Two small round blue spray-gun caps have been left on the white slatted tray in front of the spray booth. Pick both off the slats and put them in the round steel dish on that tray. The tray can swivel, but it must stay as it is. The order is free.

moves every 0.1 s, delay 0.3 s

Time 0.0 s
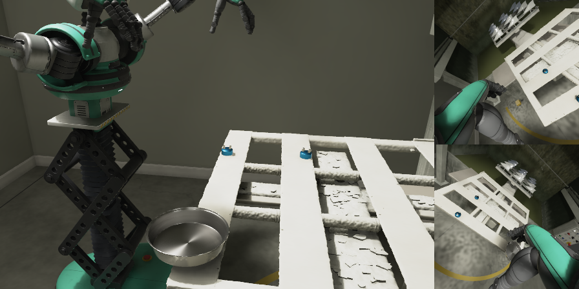C522 R445525450499600500598501483096t515488623i521606624m504606625r487607622l472604602e350520461 L511525546501600499402501517096t515512623i521394624m504394625r487393622l472396602e466501631

hold
R503503503500499500500t500506501i500494501m500494500r500494500l500496502
R509508507500497500500t500511501i500489501m500488500r500488500l500491504
R518517513500495500500t500511501i500488501m500488500r500488500
R526525519500493500500t500512500i500488500m500488500r500488500
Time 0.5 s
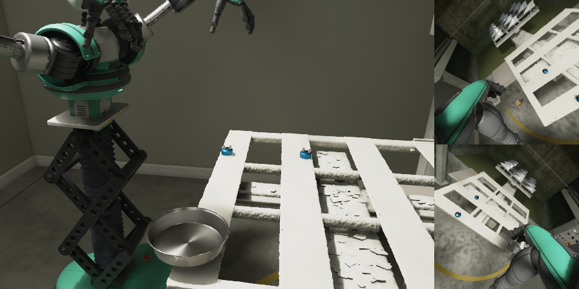C522 R445525450499600500599501483096t515488623i521605624m504606625r487607622l472604602e350520461 L511525546501600499402501517096t515512623i521394624m504394625r487393622l472396602e466501631

R533531524500492500500t500512500i500489500m500488500r500489500l501495503
R536534527500492500500t500513501i500494501m500497500r500494500l501494503
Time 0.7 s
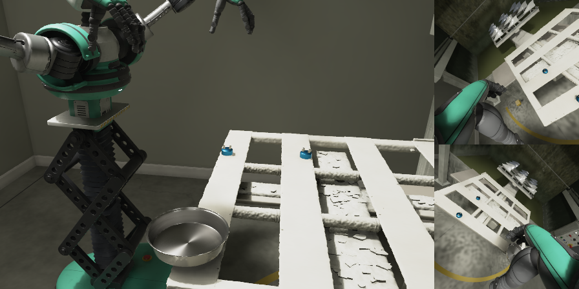C522 R447527451499600500599500485087t515496624i521597626m504598625r488598622l472598605e350520460 L511525546501600499402501517096t515512623i521394624m504394625r487393622l472396602e466501631

R537535529500492500500t500502500i500499500m500499500r500499500l500492503
R538536529500492499500t500502500i500499500m500499500r500498500
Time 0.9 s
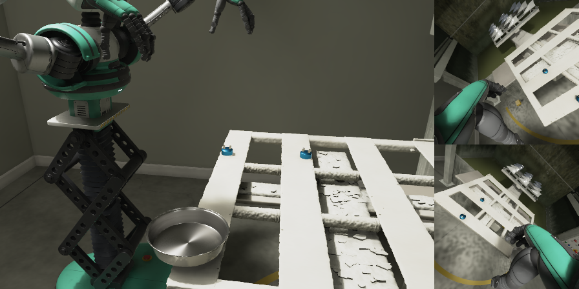C522 R453533455499600500600501490073t515502624i521590626m504591625r488591622l472596606e353521459 L511525546501600499402501517096t515512623i521394624m504394625r487393622l472396602e466501631

R538536529500492499500t501518498i500489499m500492500
R538536529500492499500t500501500i500500499m500498500l500499500
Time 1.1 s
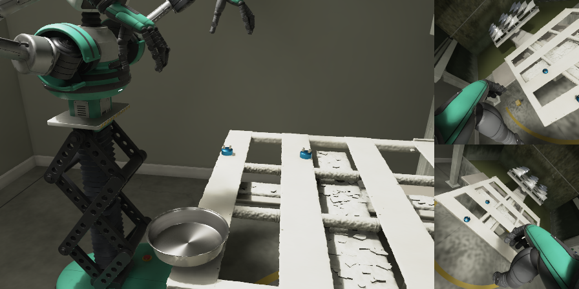C522 R460540461499600500600501496062t515510625i521586626m504588625r488587622l473592608e357523456 L512525546501600499402501517096t515512623i521394624m504394625r487393622l472396602e466501631

R537536528500492499500t500508499i500496499m500496499
R537536528500492499500t499490500i500505500m500501500
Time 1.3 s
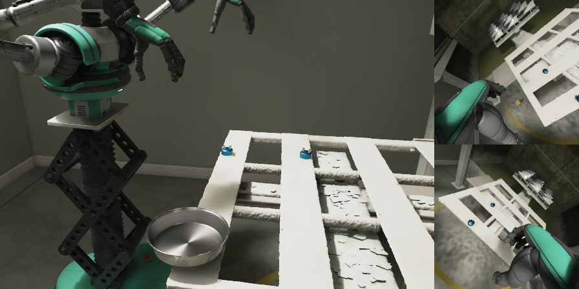C522 R469549468499600500600501503057t515512625i521583626m504586625r488586622l472587610e367527451 L511525546501600499402501517096t515512623i521394624m504394625r487393622l472396602e466501631

R536536528500492500500
R537536529500492500500
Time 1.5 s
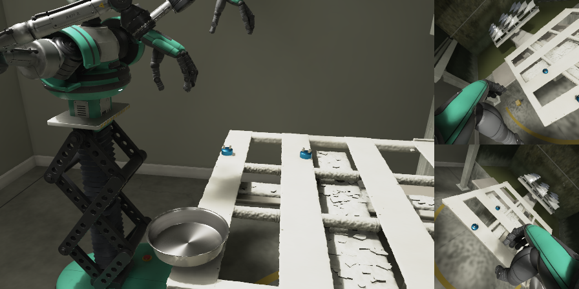C522 R475554472499600500600501507050t515517624i521581625m504584625r488585622l472587610e372531449 L511525546501600499402501517096t515512623i521394624m504394625r487393622l472396602e466501631

R537537530499491500500
R536538530499491500500
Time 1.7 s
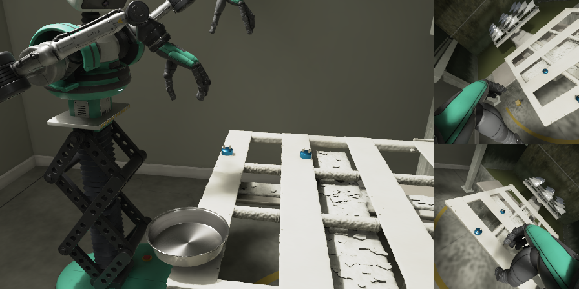C522 R484563479499600500599500514056t515513624i521584625m504584625r488585622l472587610e389550447 L511525546501600499402501517096t515512623i521394624m504394625r487393622l472396602e466501631

R534539528500491500500
R533540526500492499500
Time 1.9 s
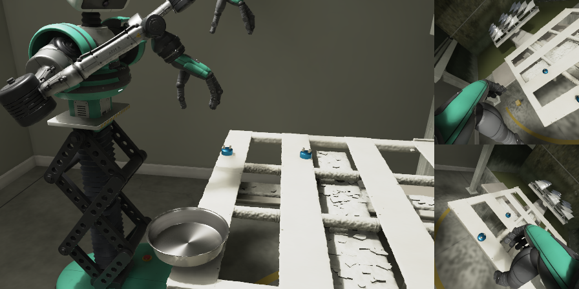C522 R489569483499600500598501518059t515510624i521584625m504584625r488585622l472587610e394555448 L512525546501600499402501517096t515512623i521394624m504394625r487393622l472396602e466501631

R527541521500493499500
R519538515499494499500
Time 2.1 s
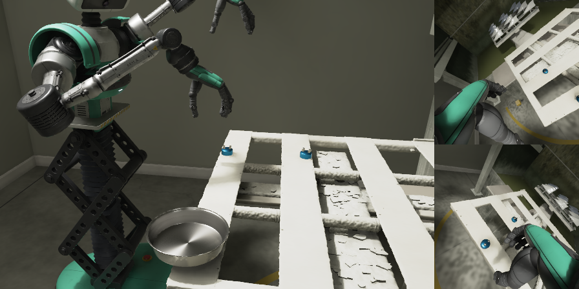C522 R496576489499600500597501525060t514510624i521584625m504584625r488585622l472587610e403562451 L512525546501600499402501517096t515512623i521394624m504394625r487393622l472396602e466501631

R511532508
R505524503500498499500
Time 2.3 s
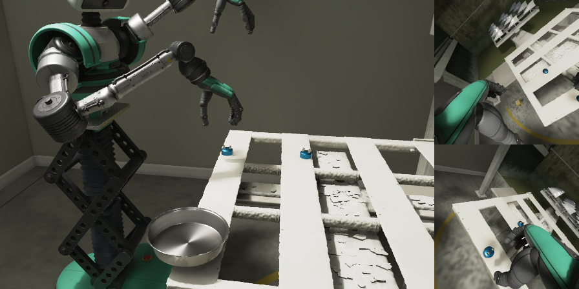C522 R504586495499600500595501531060t514510624i521585625m504584625r488585622l472587610e411569456 L512525547501600499402501517096t515512623i521394624m504394625r487393622l472396602e466501631

R501515500
hold
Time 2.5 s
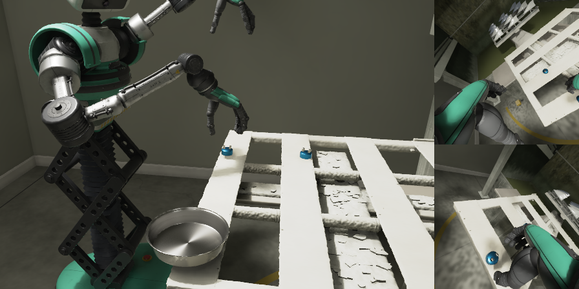C522 R506592497499600500594501534060t514510624i521585625m504584625r488585622l472587610e412571457 L512525546501600499402501517096t515512623i521394624m504394625r487393622l472396602e466501631

hold
hold
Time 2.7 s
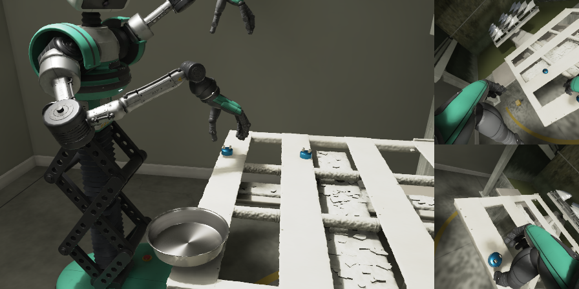C522 R507596497500600500594500535060t514510624i521585625m504584625r488585622l472587610e412573457 L512525546501600499402501517096t515512623i521394624m504394625r487393622l472396602e466501631

R499506500t501506500i500495500m500495500r500495500l500496500
R499513501
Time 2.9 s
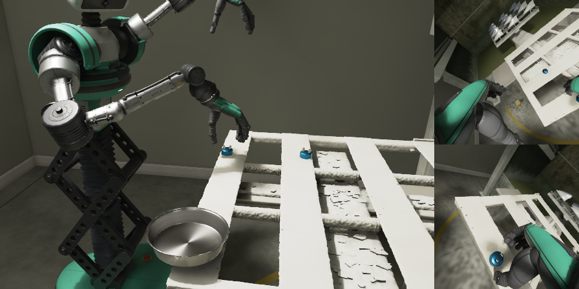C522 R507597497500600500594500535060t514510624i521585625m504584625r488585622l472587610e411573457 L511525546501600499402501517096t515512623i521394624m504394625r487393622l472396602e466501631

R499518501i500495500m500495500r500495500
R500517500t500505500m500499500r500497500l500497500
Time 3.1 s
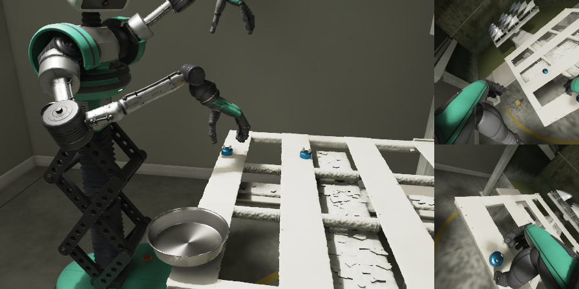C522 R507598497500600500594500535058t515510624i521584625m504583625r488584622l472586610e411573457 L512525546501600499402501517096t515512623i521394624m504394625r487393622l472396602e466501631

R500514500t501516498i500492499m500496499
R500510500t500503500i500497500m500498500
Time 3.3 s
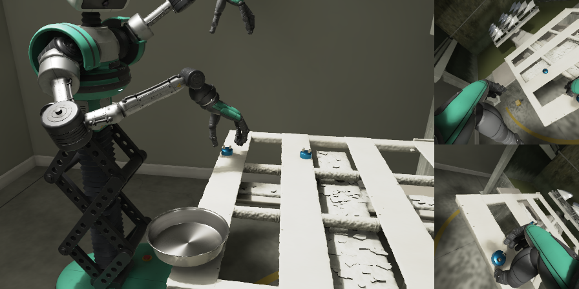C522 R507601497500600500594500535050t515515624i521580625m504579625r488580622l472583610e410574457 L512525546501600499402501517096t515512623i521394624m504394625r487393622l472396602e466501631

R500505500t500496500i500500501m500499500
R499502500t499491501i500503500
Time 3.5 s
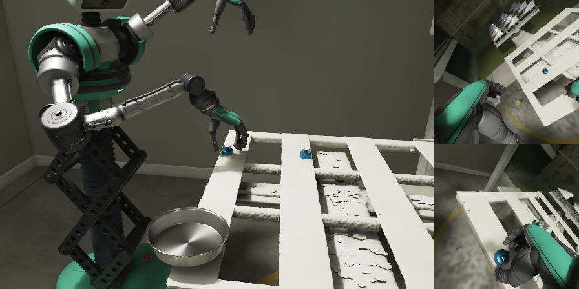C522 R507604497500600500594500534047t515517624i521579625m504579625r488579622l472581610e409575458 L512525546501600499402501517096t515512623i521394624m504394625r487393622l472396602e466501631

Ri500502500
hold
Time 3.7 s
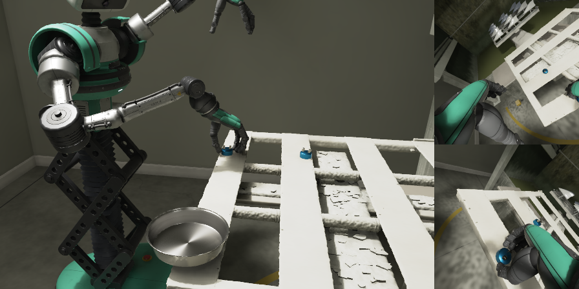C522 R507606497500600500594500534040t515521624i521576625m504577625r488579622l472580610e409576458 L512525546501600499402501517096t515512623i521394624m504394625r487393622l472396602e466501631

hold
Rt500506500i500494500m500494500r500494500l500496500
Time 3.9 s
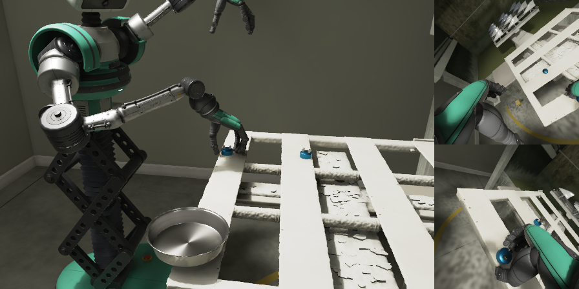C522 R507606497500600500594500534046t515516624i521577625m504577625r488579622l472580610e409576458 L512525546501600499402501517096t515512623i521394624m504394625r487393622l472396602e466501631

Rt500512500i500489500m500489500r500489500l500490500
Rt500509500i500491500m500492500r500491500l500494500
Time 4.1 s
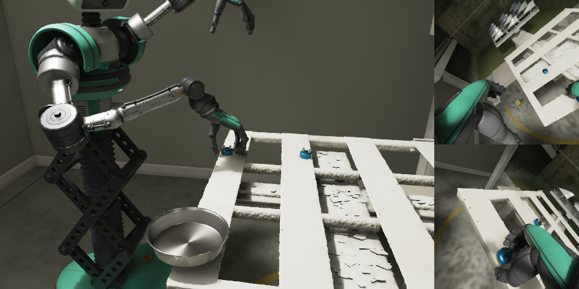C522 R507606497500600500594500534047t515516624i521578625m504577625r488579622l472580610e409576458 L512525546501600499402501517096t515512623i521394624m504394625r487393622l472396602e466501631

Rt500505499i500498499m500499499r500494500l500493500
R500500500t501510498i500496499m500499499r500496500l500495500
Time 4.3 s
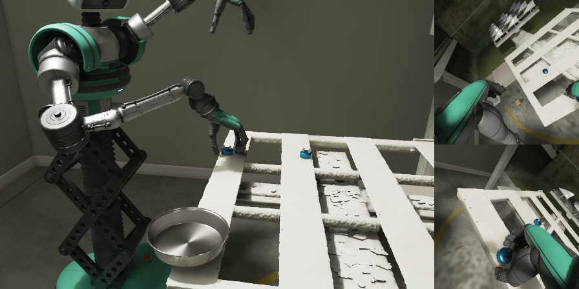C522 R507606497500600500594500534042t515518624i521575625m504575625r488576622l472578610e409576458 L512525546501600499402501517096t515512623i521394624m504394625r487393622l472396602e466501631

Rt501516496i500492498m500496499
hold
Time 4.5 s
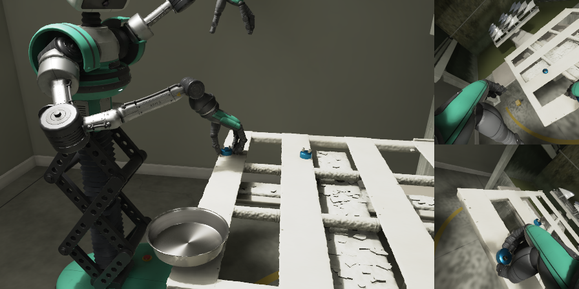C522 R507606497500600500594500534030t515524625i521570625m504569625r488569622l472572610e409576458 L512525546501600499402501517096t515512623i521394624m504394625r487393622l472396602e466501631

Rt501514496i499490498m500494499r500498500l500498500
Rt501514496r500498500l500498500
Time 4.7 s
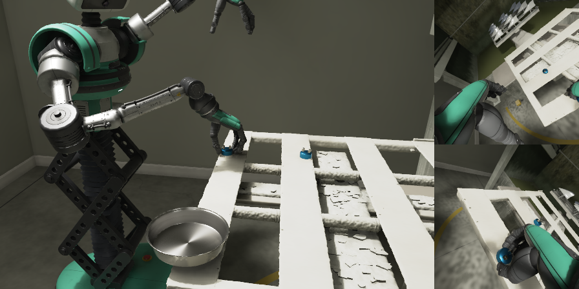C522 R507606497500600500594500534029t515527624i521570625m504570625r488567622l472569610e409576458 L512525546501600499402501517096t515512623i521394624m504394625r487393622l472396602e466501631

Ri499489497
hold
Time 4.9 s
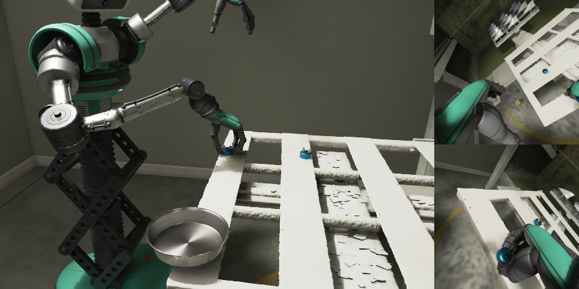C522 R507606497500600500594500534027t515528624i521570625m504570625r488566622l472568610e409576458 L512525546501600499402501517096t515512623i521394624m504394625r487393622l472396602e466501631

R500498500
R500490500
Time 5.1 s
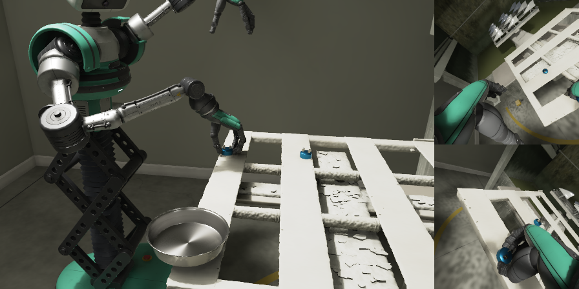C522 R507606497500600500594500534027t515528624i521570625m504569625r488564622l472567610e409576458 L512525546501600499402501517096t515512623i521394624m504394625r487393622l472396602e466501631

R500480500500501500500
R499465496500502500500
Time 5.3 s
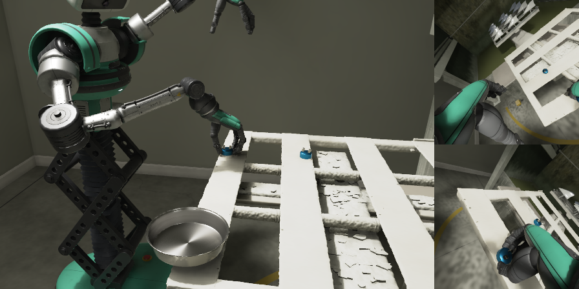C522 R507606497500600500594500535027t515527624i521569625m504569625r488564622l472566610e409576458 L512525546501600499402501517096t515512623i521394624m504394625r487393622l472396602e466501631

R498455488500505500500
R495456472500508500500
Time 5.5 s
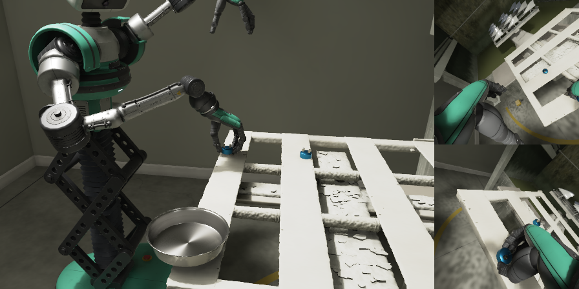C522 R507604497500600500594500534027t515527624i521569625m504569625r488564622l472566610e409575458 L512525546501600499402501517096t515512623i521394624m504394625r487393622l472396602e466501631

R493465457500511500500e488479487
R491478445500513501500e480479486
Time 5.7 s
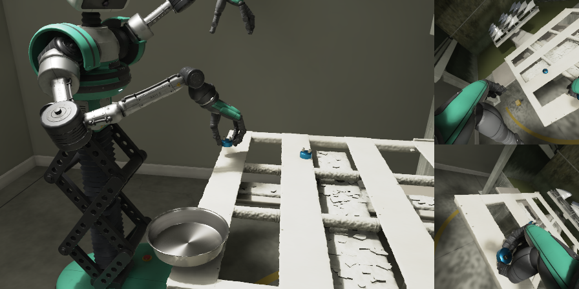C522 R506594495500600500595500532027t515527624i521569625m504569625r488564622l472566610e410572457 L512525546501600499402501517096t515512623i521394624m504394625r487393622l472396602e466501631

R490486440500514501500
R489494439500514500500
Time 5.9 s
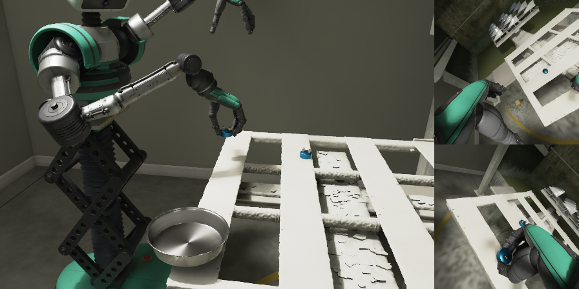C522 R506588490500600500596500527027t515527624i521569625m504569625r488564622l472566610e410570456 L512525547501600499402501517096t515512623i521394624m504394625r487393622l472396602e466501631

R489499439500513500500
R490501439500513500500
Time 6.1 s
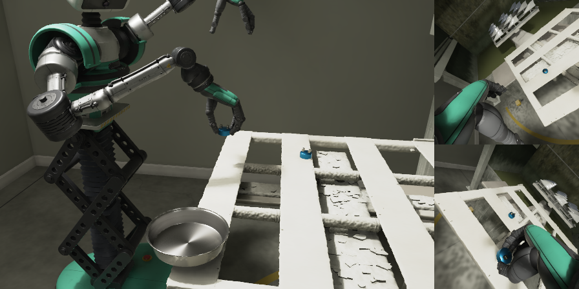C522 R504584479500600500598500518027t515527624i521569625m504569625r488564622l472566610e406566453 L511525546501600499402501517096t515512623i521394624m504394625r487393622l472396602e466501631

R490501439500513500500
R490501439500513500500i500491498m501494498
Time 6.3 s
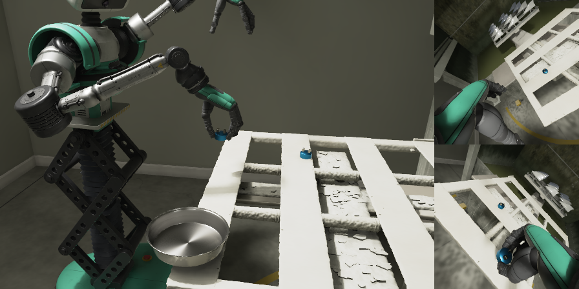C522 R502583467500600500600500508027t515527624i521569625m504569625r488564622l472566610e401563451 L511525546501600499402501517096t515512623i521394624m504394625r487393622l472396602e466501631

R489501439500513500500
R489501440500514500500
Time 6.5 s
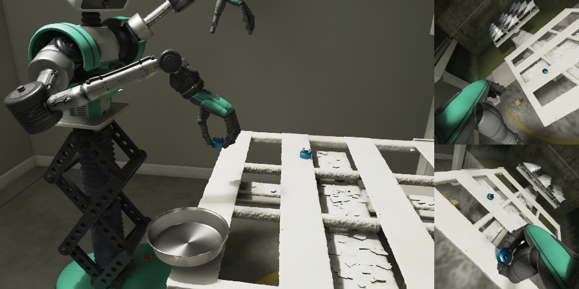C522 R499583451500600500600500497027t515527624i521569625m504569625r488564622l472566610e395559449 L512525546501600499402501517096t515512623i521394624m504394625r487393622l472396602e466501631

R490502440499514501500
R490502440499513501500
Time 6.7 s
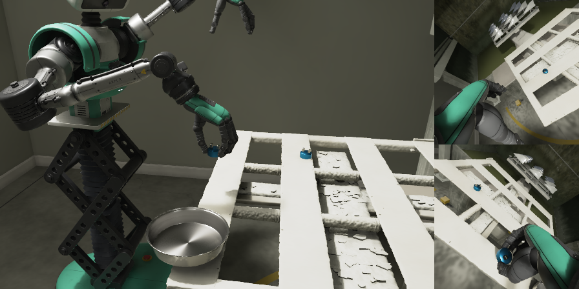C522 R498583439500600501599500488027t515527624i521569625m504569625r488564622l472566610e393557448 L512525546501600499402501517096t515512623i521394624m504394625r487393622l472396602e466501631

R490502440499513500500
R490504441500513500500
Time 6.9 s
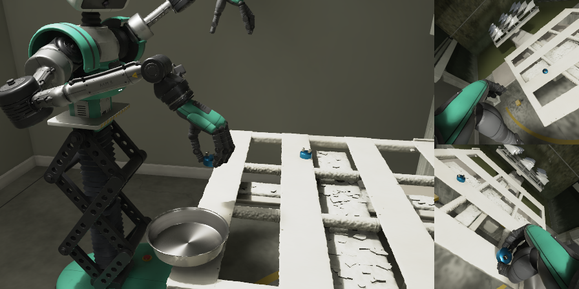C522 R496584430500600501598500481027t515527624i521569625m504569625r488564622l472566610e392556448 L511525546501600499402501517096t515512623i521394624m504394625r487393622l472396602e466501631

R491506443500513500500
R493509451499513501500
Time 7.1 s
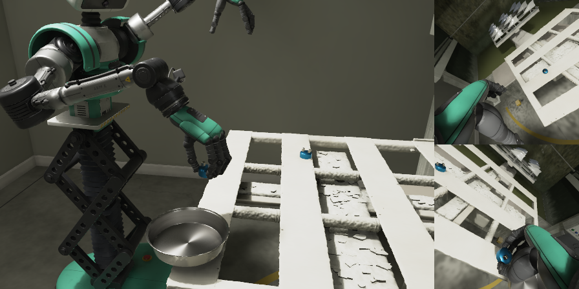C522 R494584418499600501596501472027t515527624i521569625m504569625r488564622l472566610e393557448 L511525546501600499402501517096t515512623i521394624m504394625r487393622l472396602e466501631

R495512461499513501500
R497514477499509500500
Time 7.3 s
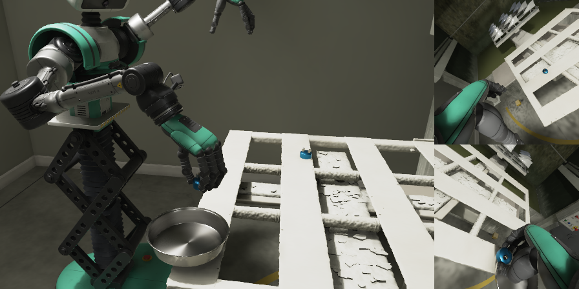C522 R491585403500600501592501461027t515527624i521569625m504569625r488564622l472566610e398558449 L511525546501600499402501517096t515512623i521394624m504394625r487393622l472396602e466501631

R499514490
R500509498
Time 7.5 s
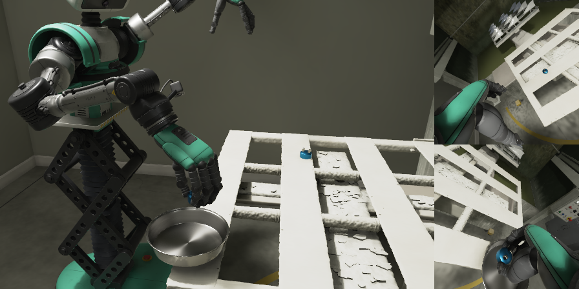C522 R490587396499600501589501455027t515527624i521569625m504569625r488564622l472566610e400558449 L511525546501600499402501517096t515512623i521394624m504394625r487393622l472396602e466501631

R500503500499500500500
hold
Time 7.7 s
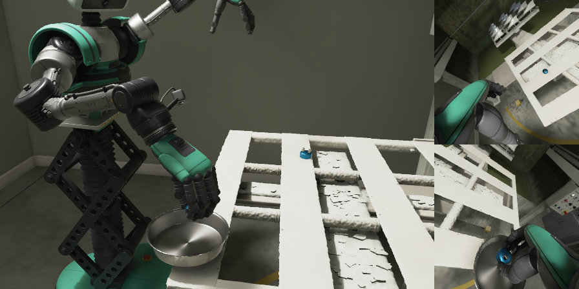C522 R490590391500600501587501450027t515527624i521569625m504569625r488564622l472566610e402559450 L512525546501600499402501517096t515512623i521394624m504394625r487393622l472396602e466501631

hold
hold
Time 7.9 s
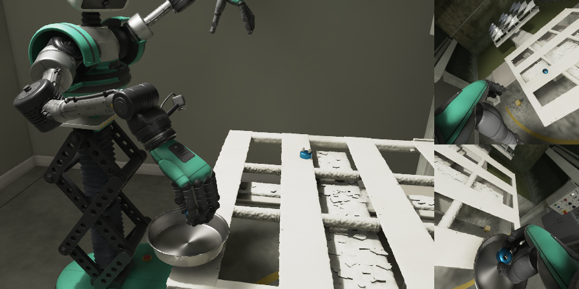C522 R490591391500600501587500450027t515527624i521569625m504569625r488564622l472566610e402559450 L512525546501600499402501517096t515512623i521394624m504394625r487393622l472396602e466501631

R501508502
R502516503
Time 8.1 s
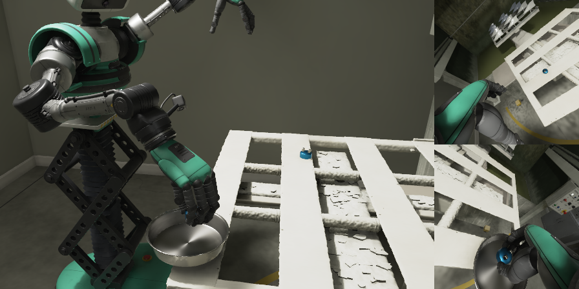C522 R490591391500600500587500450027t515527624i521569625m504569625r488564622l472566610e402559450 L511525546501600499402501517096t515512623i521394624m504394625r487393622l472396602e466501631

R502523504
R501522502
